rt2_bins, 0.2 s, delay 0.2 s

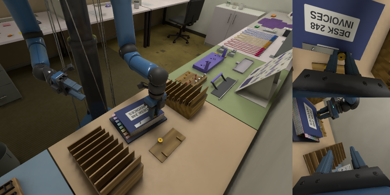R 387 -39 208, 73 67 -10, 15 -2 99, 50. L 486 270 79, 0 0 -100, -37 93 0, 23. Base. Camera 936 42 656, -68 27 -68, 33 94 5

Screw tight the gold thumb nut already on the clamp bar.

0 128 128 128 128 128 128 119 128 128 128 128 126 44 254 128 128 128
